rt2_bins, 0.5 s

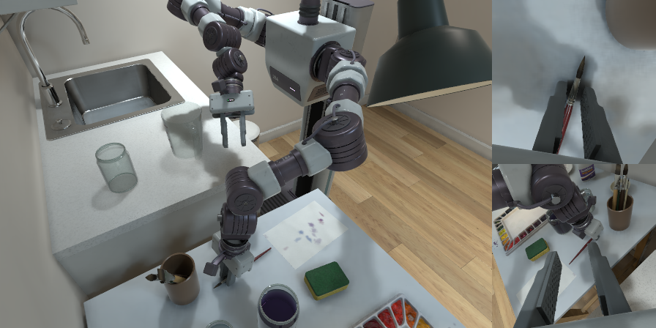R 481 270 1066, 37 75 -55, 86 -51 -11, 34. L 604 431 779, 20 3 -98, 15 -99 0, 19. Camera 745 780 1522, -37 -64 -67, -86 51 -1

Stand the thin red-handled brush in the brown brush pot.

0 129 128 128 128 128 128 173 128 128 128 127 128 126 253
